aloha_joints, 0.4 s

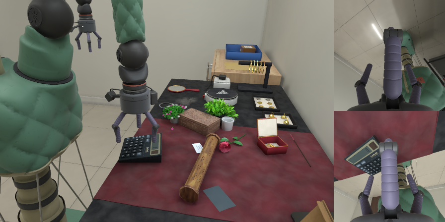R joints 101 -18 54 118 34 7 -58, -22 -434 103, 0 0 -100, -98 -22 0, 102. L joints -20 42 10 88 -25 50 38, 544 -2 234, 0 0 -100, 0 -100 0, 102. Torso joints 268. Camera -617 -648 477, 89 19 -42, 21 -98 0
[-0.353, 0.725, 0.181, 1.538, -0.435, 0.871, 0.664, 1.00, 1.770, -0.308, 0.948, 2.056, 0.600, 0.120, -1.007, 1.00, 0.268]

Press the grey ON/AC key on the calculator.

[-0.354, 0.725, 0.181, 1.538, -0.435, 0.871, 0.664, 1.00, 1.784, -0.262, 0.607, 2.290, 0.409, 0.180, -0.826, 1.00, 0.268]
